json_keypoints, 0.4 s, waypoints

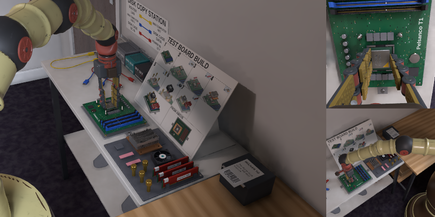R 622 544 37, 1 -1 -100, -100 9 -1, 33. Camera 42 -562 830, 51 67 -55, 81 -58 4
{"arm": {"points": [620.8, 545.1, 157.2, 648.1, 541.9, 37.4, 595.2, 546.6, 37.0]}}

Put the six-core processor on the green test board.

{"arm": {"points": [620.6, 544.9, 156.4, 652.9, 541.3, 36.6, 589.9, 546.8, 36.1]}}
